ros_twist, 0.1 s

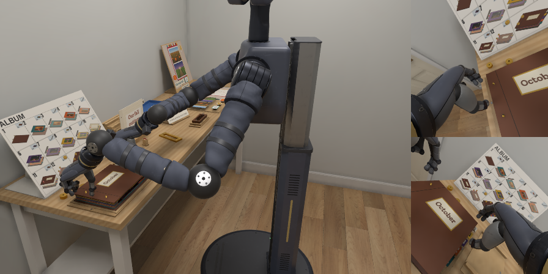R 545 148 879, 24 3 -97, 96 14 24, 56, tips 15 11 124, 24 82 125, 6 82 125, -10 40 66, -21 39 60. L 585 375 870, 0 -9 -100, -100 4 0, 48, tips 15 -15 124, 24 -78 125, 6 -79 125, -10 -40 66, -21 -39 60. Base. Camera 73 1186 1436, 13 -91 -40, -99 -14 -1

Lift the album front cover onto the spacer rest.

right_twist: {linear: {x: 0.001, y: 0.002, z: -0.009}, angular: {x: 0.00, y: 0.00, z: 0.00}}
right_gripper: {position: 0.056}
right_thumb: {thumb_x: 0.000, thumb_y: 0.000, thumb_z: 0.000}
right_index: {index_x: 0.000, index_y: 0.000, index_z: 0.000}
right_middle: {middle_x: 0.000, middle_y: 0.000, middle_z: 0.000}
right_ring: {ring_x: 0.000, ring_y: 0.000, ring_z: 0.000}
right_little: {little_x: 0.000, little_y: 0.000, little_z: 0.000}
left_twist: {linear: {x: -0.016, y: 0.008, z: 0.001}, angular: {x: 0.06, y: -0.03, z: -0.11}}
left_gripper: {position: 0.048}
left_thumb: {thumb_x: 0.000, thumb_y: 0.000, thumb_z: 0.000}
left_index: {index_x: 0.000, index_y: 0.000, index_z: 0.000}
left_middle: {middle_x: 0.000, middle_y: 0.000, middle_z: 0.000}
left_ring: {ring_x: 0.000, ring_y: 0.000, ring_z: 0.000}
left_little: {little_x: 0.000, little_y: 0.000, little_z: 0.000}
cmd_vel: {linear: {x: 0.000, y: 0.000}, angular: {z: 0.00}}
